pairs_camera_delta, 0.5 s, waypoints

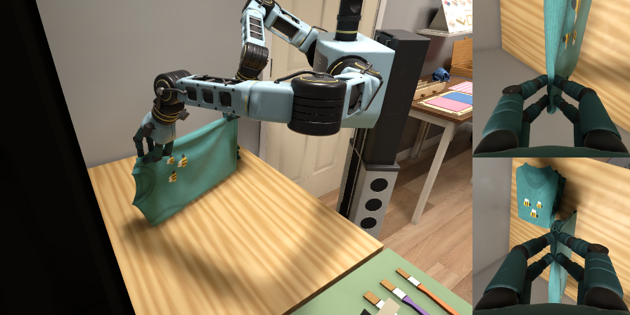R -21 -148 1043, -33 67 67, 73 63 -26, 1, tips 19 0 130, 19 17 130, -19 14 130, -19 -2 130. L -226 -8 799, -43 65 63, 71 67 -20, 0, tips 18 7 131, 19 -10 131, -19 -7 132, -19 9 132. Base. Camera 651, 0 -87 -50

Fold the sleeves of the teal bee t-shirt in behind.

R: position x=+32 y=+45 z=-1 rotation rx=-2.0 ry=+0.9 rz=-2.4 grip=-1 thumb thumb_x=+0 thumb_y=+21 thumb_z=-15 index index_x=+0 index_y=-34 index_z=-20 middle middle_x=+0 middle_y=-32 middle_z=-20 ring ring_x=+0 ring_y=+31 ring_z=-24 | L: position x=+32 y=+45 z=-1 rotation rx=+0.0 ry=+1.0 rz=-0.8 thumb thumb_x=+0 thumb_y=-24 thumb_z=-15 index index_x=+0 index_y=+36 index_z=-25 middle middle_x=+0 middle_y=+36 middle_z=-27 ring ring_x=+0 ring_y=-36 ring_z=-26 | base forward=+0 left=+0 turn_left=+0.0
